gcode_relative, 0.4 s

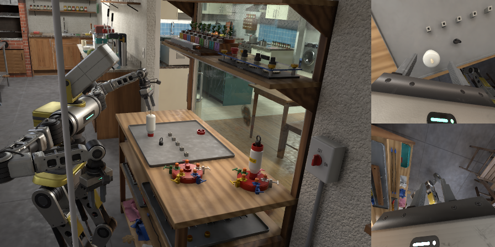R 297 -362 101, 0 0 -100, -50 -87 0, 37. L 272 521 203, 31 -1 -95, -2 -100 0, 78. Base. Camera 736 -1314 796, -12 93 -35, 99 15 5

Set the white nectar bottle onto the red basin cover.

T2 G91 G1 X-0.1 Y0.0 Z-38.7
